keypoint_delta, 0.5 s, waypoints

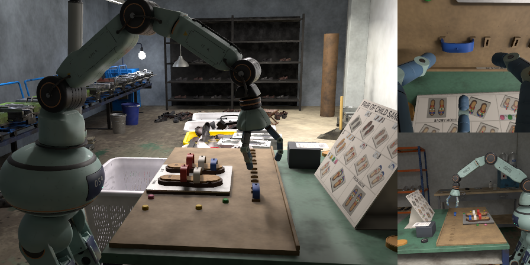R 168 317 1114, 16 99 -1, 58 -8 81, 89, tips 0 -52 147, 45 26 147, -45 26 146. Base. Camera 1299, 0 21 98, 100 1 0

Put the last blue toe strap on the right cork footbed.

R511543487502500494509498501t500499500i500500500m500500500 B500500500
